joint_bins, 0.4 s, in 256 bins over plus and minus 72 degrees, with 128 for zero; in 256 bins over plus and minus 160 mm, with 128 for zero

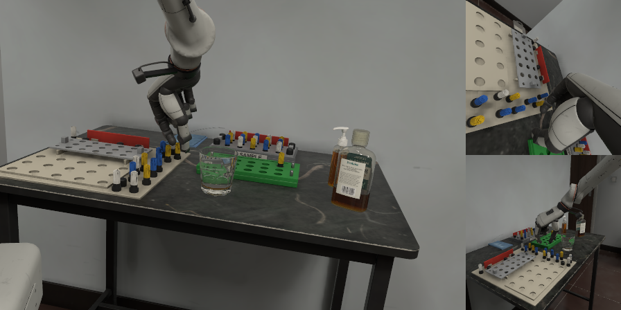R joints 33 30 98 47 30 -114, 674 -313 828, 12 -29 -95, 93 37 1, 21, tips 21 37 176, 22 95 177, 9 62 105, -14 57 94, -31 55 84. Torso joints 428. Base. Camera -288 -203 1078, 93 -24 -27, -22 -97 9

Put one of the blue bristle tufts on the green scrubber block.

123 123 138 136 122 124 40 128 128 128 127 129 128 128 128 128 128 128 128 128 128 128 128 128 128 128
